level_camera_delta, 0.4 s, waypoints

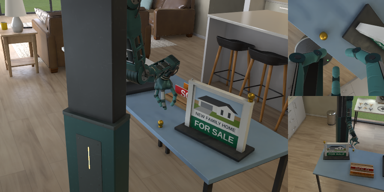R 141 742 1525, 17 98 -12, 73 -21 -65, 49, tips 0 -33 152, 28 16 152, -28 16 152. Base. Camera 890, 1 41 91, 100 -3 0

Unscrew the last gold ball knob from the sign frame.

R549417460499553499501t500501500i499500500m501500500 B500500500
